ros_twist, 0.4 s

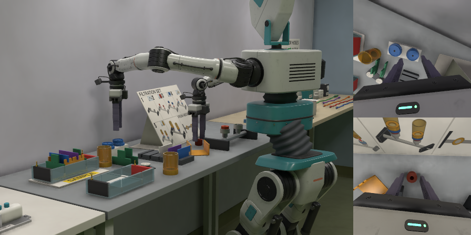R 457 83 816, 0 0 -100, 31 -95 0, 56. L 526 495 907, 0 0 -100, 74 -67 0, 64. Base. Camera -1289 1645 1281, 77 -62 -15, -63 -78 0

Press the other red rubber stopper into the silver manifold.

right_twist: {linear: {x: 0.000, y: 0.000, z: -0.010}, angular: {x: 0.00, y: 0.01, z: 0.00}}
right_gripper: {position: 0.017}
left_twist: {linear: {x: 0.000, y: 0.000, z: 0.000}, angular: {x: 0.00, y: 0.00, z: 0.00}}
left_gripper: {position: 0.064}
cmd_vel: {linear: {x: 0.000, y: 0.000}, angular: {z: 0.000}}
